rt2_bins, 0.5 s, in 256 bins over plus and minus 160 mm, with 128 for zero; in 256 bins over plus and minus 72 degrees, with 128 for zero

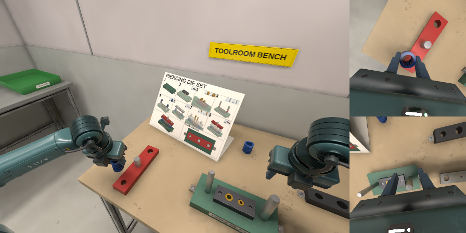R 417 -208 1015, 31 -8 -95, -24 -97 0, 51. L 421 299 948, 33 4 -94, 10 -99 0, 37. Base. Camera 115 19 1388, 80 18 -57, 22 -98 0

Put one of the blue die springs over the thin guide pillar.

0 214 113 108 127 126 137 136 111 38 167 128 128 104 254 128 128 128
